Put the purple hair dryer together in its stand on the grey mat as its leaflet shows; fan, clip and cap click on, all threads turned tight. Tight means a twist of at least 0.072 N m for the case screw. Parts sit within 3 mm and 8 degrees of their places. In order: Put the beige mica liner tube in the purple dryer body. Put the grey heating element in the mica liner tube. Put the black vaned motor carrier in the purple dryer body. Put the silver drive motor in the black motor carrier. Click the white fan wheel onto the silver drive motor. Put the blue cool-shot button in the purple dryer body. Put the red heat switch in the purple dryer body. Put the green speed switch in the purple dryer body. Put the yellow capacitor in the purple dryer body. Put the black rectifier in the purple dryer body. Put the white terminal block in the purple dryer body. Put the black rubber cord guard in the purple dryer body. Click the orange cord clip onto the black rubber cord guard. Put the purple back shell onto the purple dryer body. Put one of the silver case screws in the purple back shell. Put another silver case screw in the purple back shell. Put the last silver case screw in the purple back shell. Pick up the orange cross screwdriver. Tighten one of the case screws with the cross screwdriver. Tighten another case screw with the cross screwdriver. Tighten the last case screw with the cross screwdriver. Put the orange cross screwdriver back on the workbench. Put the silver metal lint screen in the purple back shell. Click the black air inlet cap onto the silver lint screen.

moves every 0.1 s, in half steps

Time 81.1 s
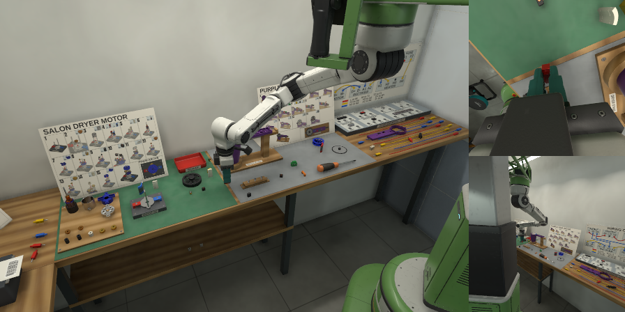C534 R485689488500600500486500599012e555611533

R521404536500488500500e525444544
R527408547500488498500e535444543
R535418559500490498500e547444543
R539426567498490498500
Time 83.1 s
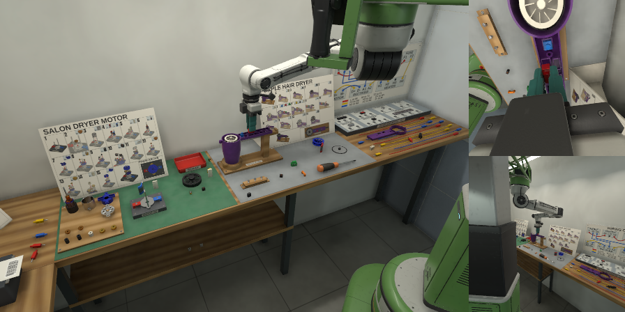C534 R511660533500600500462500592012e594587552

R500522500
R500516500500500500500
R502512500
R500508498
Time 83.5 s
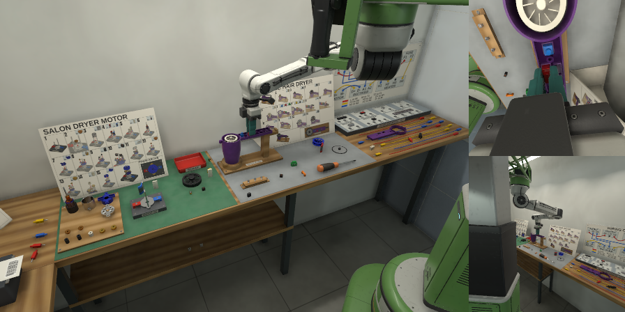C534 R511664533500600500461500592012e594589551

hold
R500500500
hold
hold
R500500500500500500510
R500500500500500500505
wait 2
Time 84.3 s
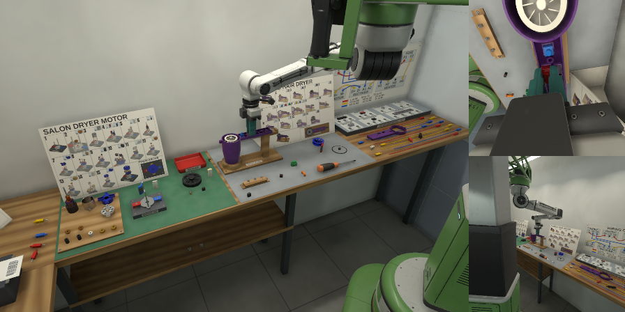C534 R511664533500600500461500592015e594589551

hold
hold
R500488500
R500468500
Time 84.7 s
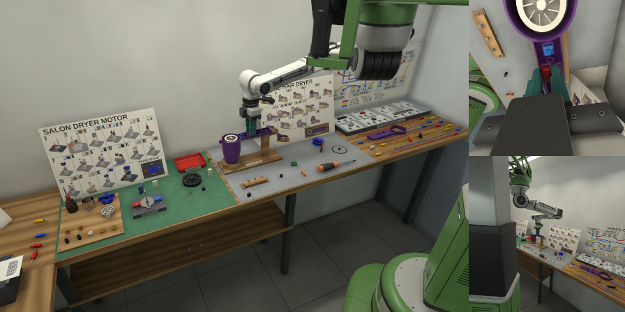C534 R511663533500600500461500592017e594589551

R518460496500502500500e516474506
R550468491500504500500e550474505
R582490486500506500508
R600512482500510500500
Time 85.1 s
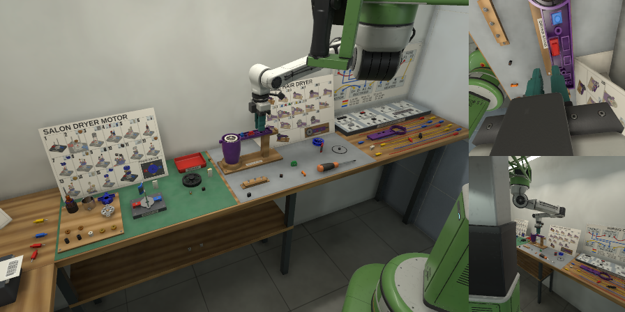C534 R523658531500600500465500594017e603585552

R606530480500510500500
R606542480500510500500
R602554482500510498500
R594564482500510498500
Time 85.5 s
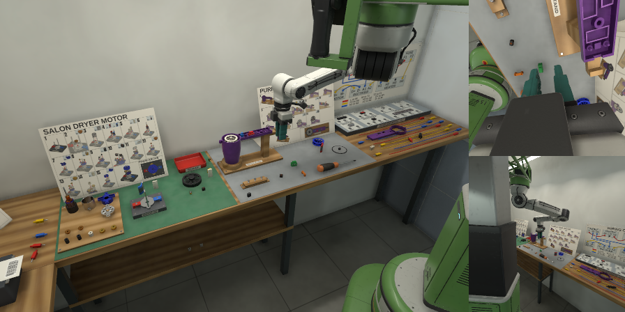C534 R545668527500600500472500596025e625590546

R584574484500508500500
R572586487500508500500e561536459
R552584491500508500500
R528570493500506500500
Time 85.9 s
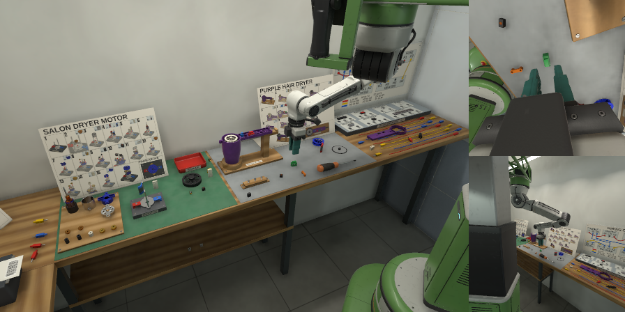C534 R558685525500600500478500597025e638598537

R512546498500504500500
R504522500
hold
hold
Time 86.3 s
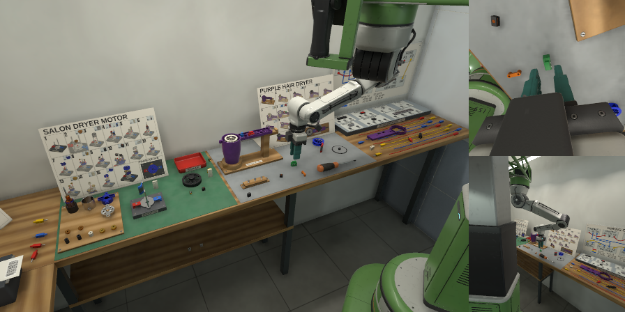C534 R559690524500600500479500598025e639602535

R498522500
R498546502
R500548502
R500532502
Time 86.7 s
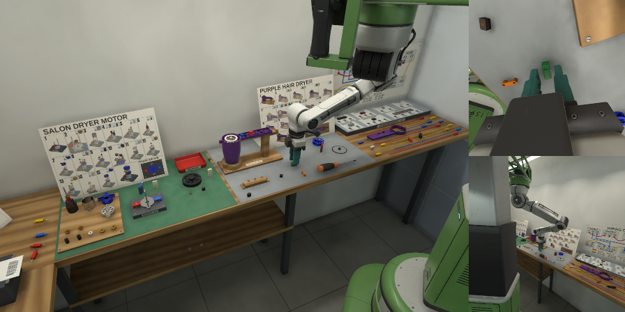C534 R559698525500600500479500598025e637606534

R500516500
hold
hold
R500500500500500500475
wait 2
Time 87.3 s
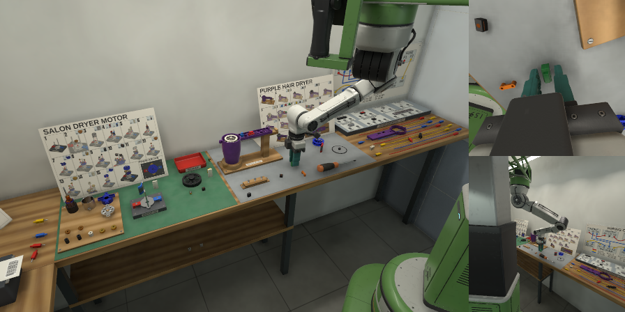C534 R559699525500600500479500598025e637607534

hold
hold
hold
hold
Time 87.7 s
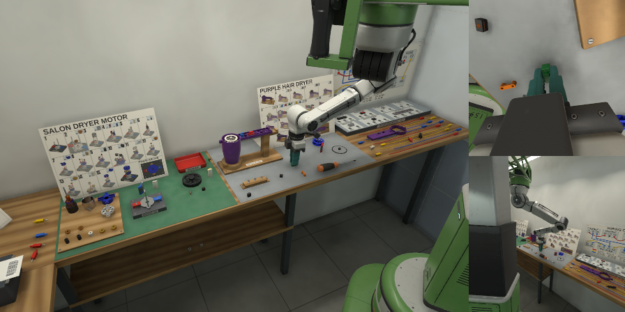C534 R559699525500600500479500598012e637607534

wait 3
R498472500500498500500
R494444500500496500500
R482422504500494500500
R468412509498494500500
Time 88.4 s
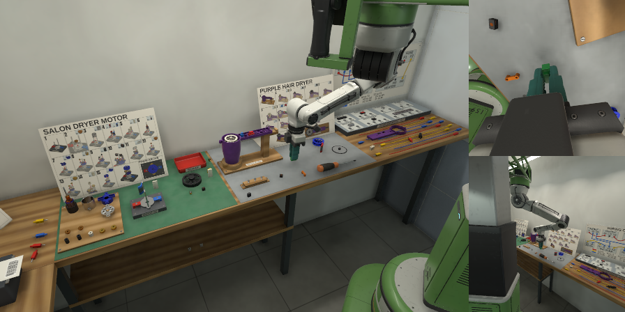C534 R557689525500600500476500597012e637601536

R454408513498492500500
R444412515500492498500
R434420517500492498500
R428426519500492500500
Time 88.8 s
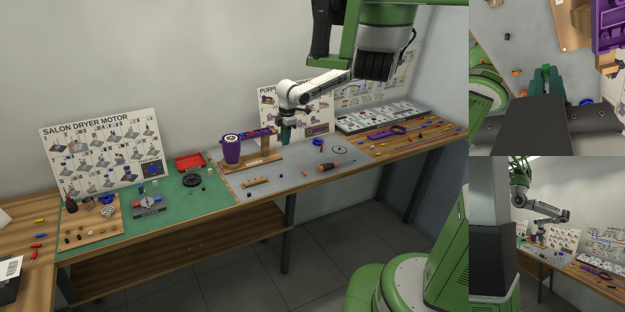C534 R546671528501600500471500596012e627591545

R424432522500492500500
R420438522500492500500
R414446524500492500500
R416456524500492502500
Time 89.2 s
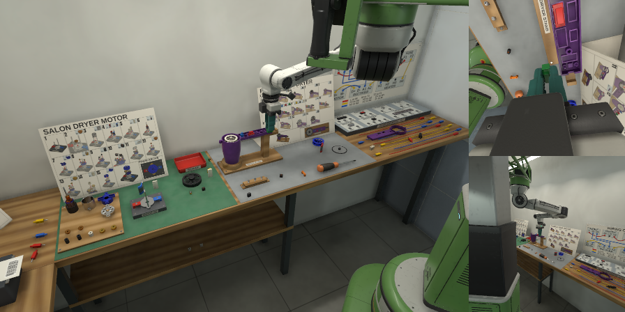C534 R529658533501600500465500594012e612584551

R432476517500494502500e436484511
R452496513500496500500e454490507
R476510506
R492514502
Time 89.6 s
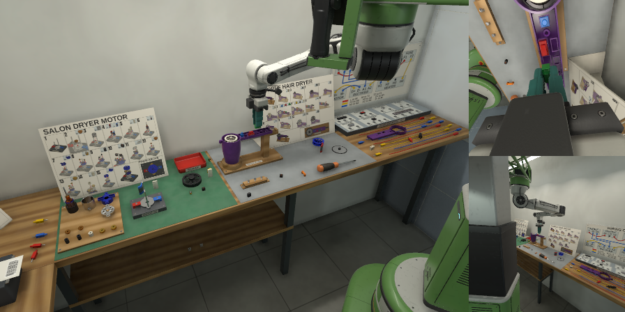C534 R518656536501600500462501593012e601582552

R500510500
hold
R502500500
hold
hold
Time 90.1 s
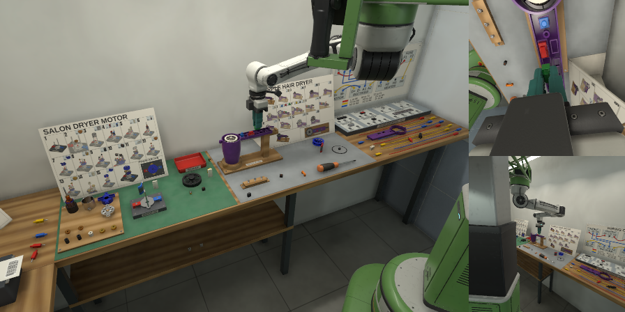C534 R518657536501600500462500593012e601583552

hold
hold
hold
R502500502
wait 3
R500514498
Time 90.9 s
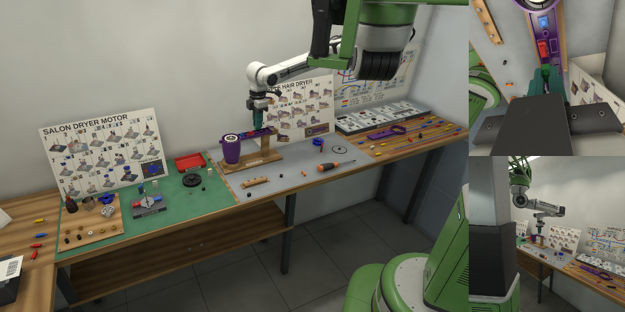C534 R518657536501600500462500593012e601583552

R500530498500498502500
R498530498
R500520500
R500514500
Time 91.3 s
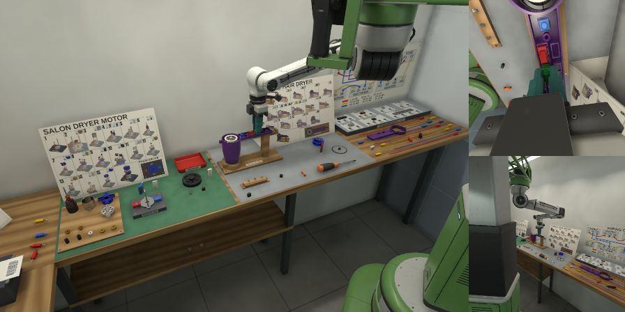C534 R518662536500600500461500592012e601587551

R500514500
hold
R500504500
hold
hold
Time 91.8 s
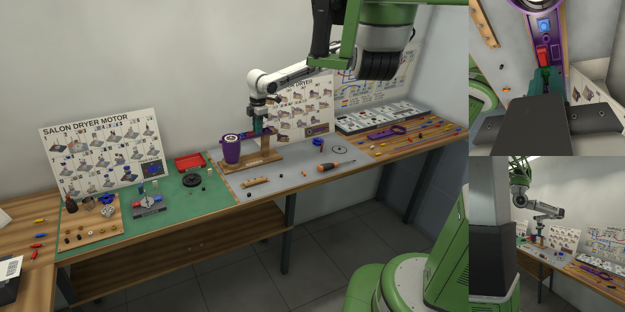C534 R518664536500600500461500592012e601588551

R500500500500500500510
R500500500500500500505
hold
hold
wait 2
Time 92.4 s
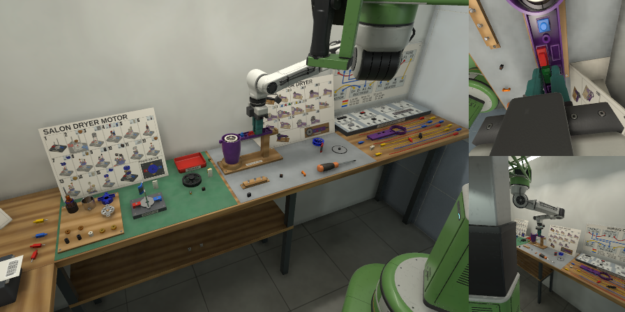C534 R518664536500600500461500592017e601588551

R500488500
R500468500
R488454496500506500500
R464454487500518500500
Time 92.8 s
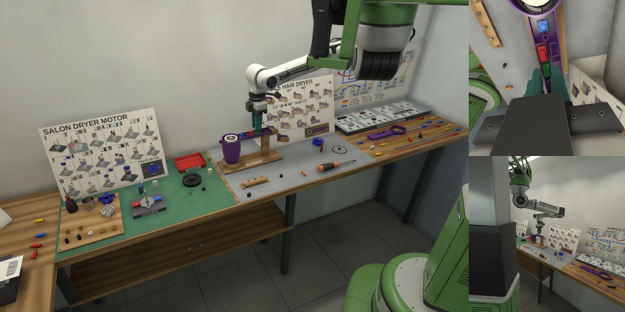C534 R516658535500600500465500593017e601585552

R438462479500526500515
R419472474500532500500e416494500
R411482470500536500500e404498494
R407490470500536500500e402504488
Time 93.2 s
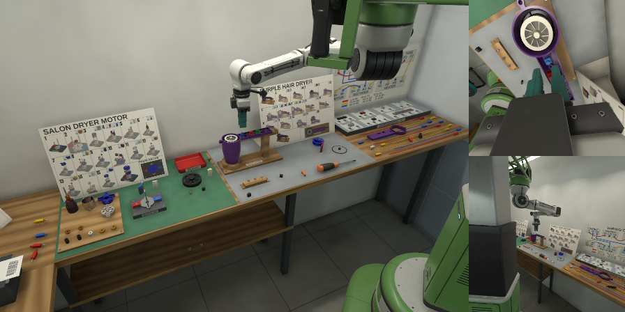C534 R499653530500600500488500599019e585584552

R405498468500536500500e406510482
R405506468500536500500
R407516470500536500500
R411528472500534502500
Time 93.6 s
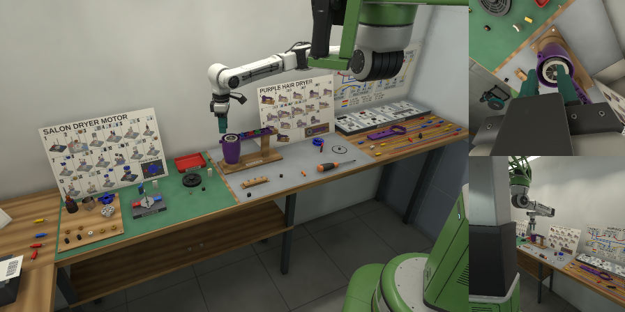C534 R480655523501600500514500599032e565587546

R417540474500534502500
R425554475500536502500e429530457
R440570479502536500500e443532457
R458584487502534502500
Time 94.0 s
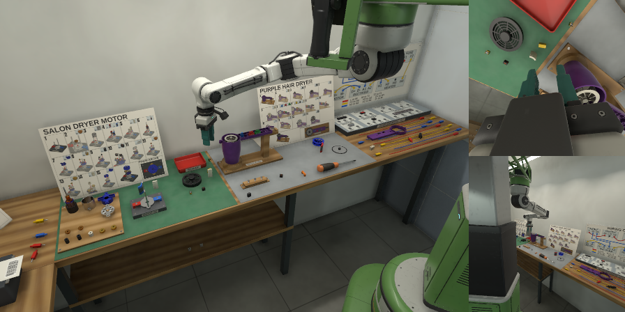C534 R465667518501600500539500592032e549594537

R476592492500534502500
R490596498500536502500
R498586500502532502500e493546474
R500566500502522502500
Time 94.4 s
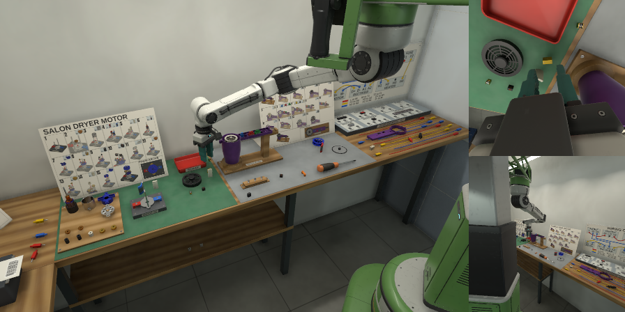C534 R463686518500600500560500580032e545605530

R502540502500514500500
R502518502500506500500
hold
hold
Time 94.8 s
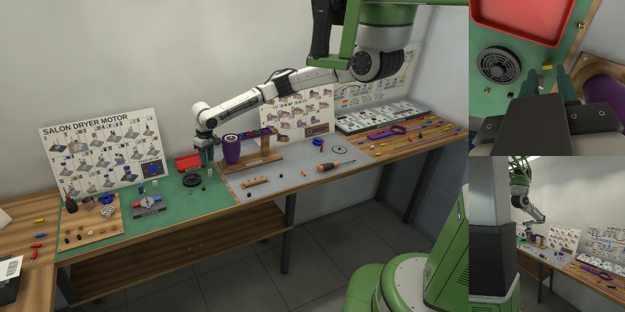C534 R463690518500600500563500578032e545607528

R500524498500502500500
R500548498
R500550498500502500500
R500532502
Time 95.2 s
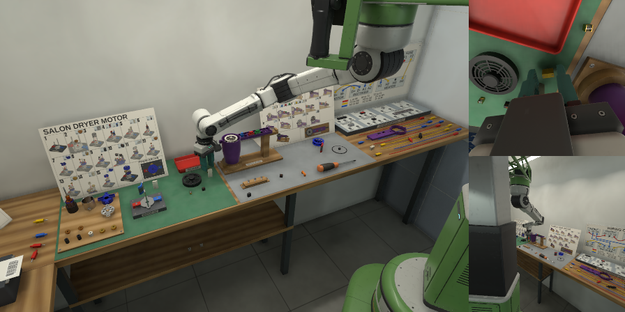C534 R463698518500600500564500577032e544611525

R500516502
R500506500
hold
R502500500500500502468
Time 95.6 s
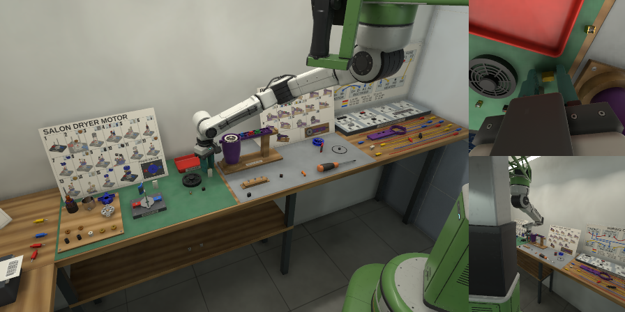C534 R463699518500600500564500577032e544612524

hold
R500498500
hold
hold
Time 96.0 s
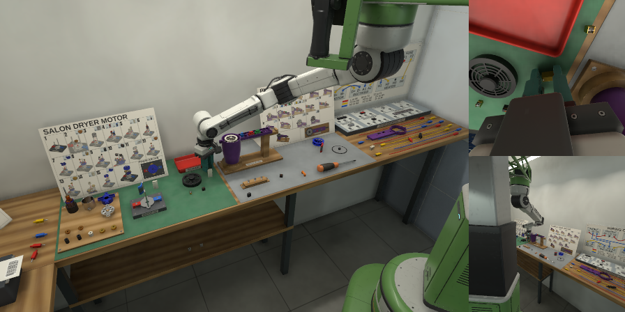C534 R463699518499600500564500577020e544612524

hold
hold
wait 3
R500470500500504500500e502482514
R500436500500508500500e507468526
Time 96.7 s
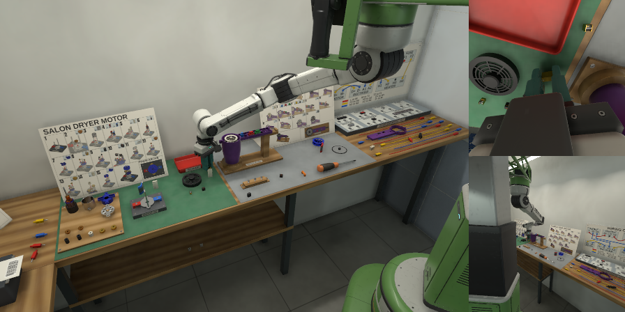C534 R463695518499600500566500575019e544611525

R500406500500512498500e513458532
R502392500498516498500e511458532
R508386504498518500500e517454536
R520388510500520500500e523456538
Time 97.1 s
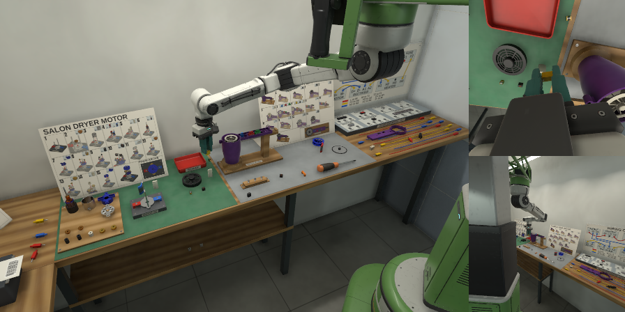C534 R464673518499600500574501567019e547602533

R542400519500520498500e543460543
R565414529500520498500e563468547
R583432538498518498500e579478546
R593448542498518498500e593488542
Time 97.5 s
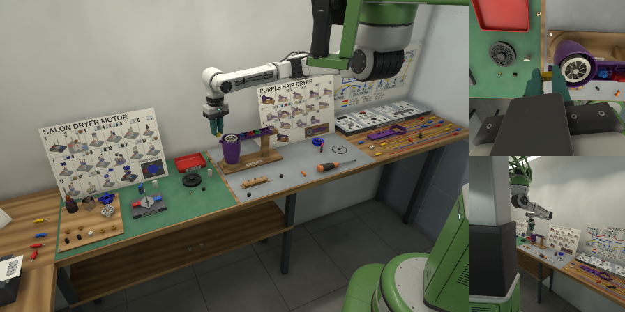C534 R478656525499600500583501556019e560595542

R601464544500520498500e601494536
R605476546500520500500e607496530
R607490546500518500500e608502522
R601502546498518498500e604508512
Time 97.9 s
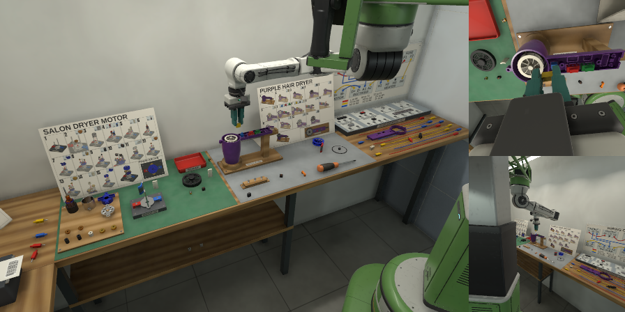C534 R499652534499600500590501545019e582595549

R579516534498514498500e580512502
R552524523500510498500
R526524511500506498500
R510518504
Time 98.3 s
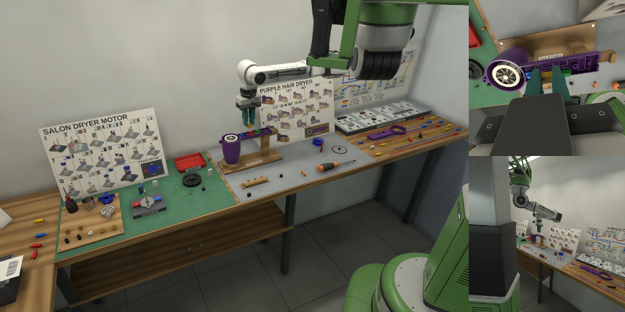C534 R509656539500600500592500538019e594597549

R502510500
hold
hold
hold
R498516502
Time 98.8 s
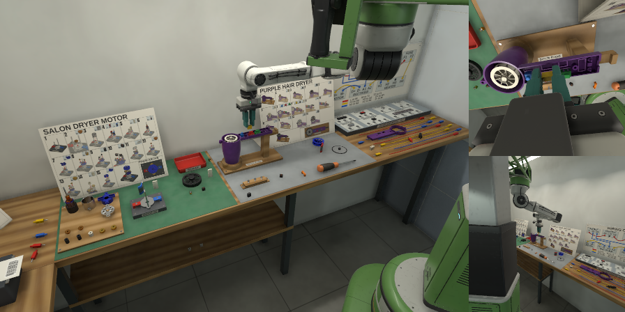C534 R509657539500600500592500538019e595598548

R498530502
R498530502
R500520500
R500516500
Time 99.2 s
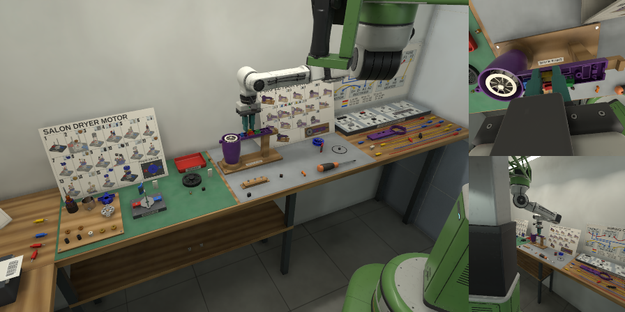C534 R509663539500600500592500539019e594601547

R500514500
R500510502502500502500
hold
hold
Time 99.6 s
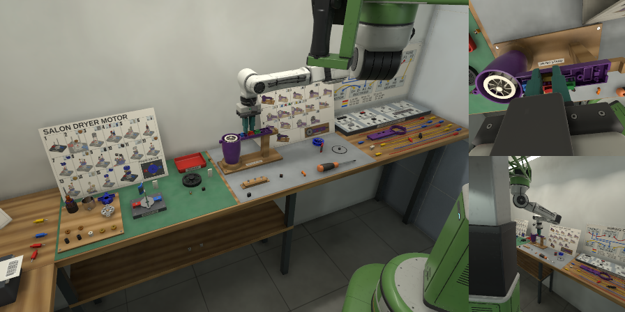C534 R509664539499600500592501539019e595602547

R500500502500500500510
R500500502500500500505
hold
hold
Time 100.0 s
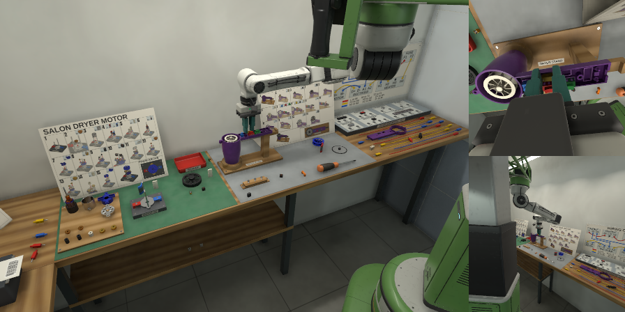C534 R509664539500600500592500539023e595602547

hold
R500500498
R500498498
R500486500
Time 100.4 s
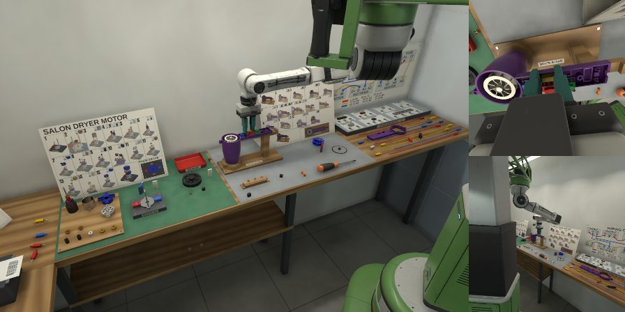C534 R509664539500600500592500539024e595602547

R498472498
R492462492500490500500e490474510
R486458484500480500500e480468512
R477454474500472500500
